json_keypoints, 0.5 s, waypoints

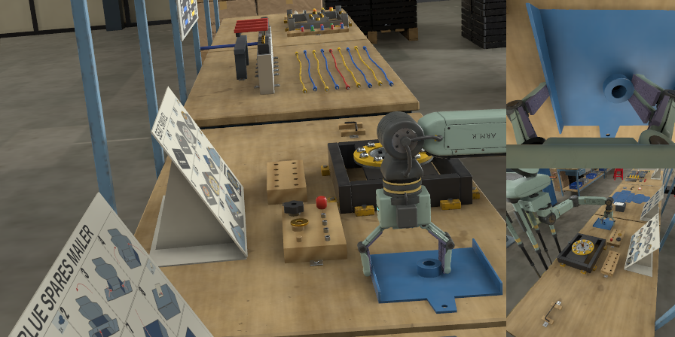R 657 405 9, -1 0 -100, -100 1 1, 120. Base. Camera 856 1699 614, 4 -96 -29, -100 -1 -9
{"arm": {"points": [657.7, 404.8, 129.1, 726.6, 404.0, 8.5, 586.7, 405.2, 9.7]}, "base": [0.0, 0.0, 0.000]}

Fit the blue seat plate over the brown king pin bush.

{"arm": {"points": [657.5, 403.4, 146.7, 727.5, 403.3, 26.7, 587.5, 404.3, 26.7]}}
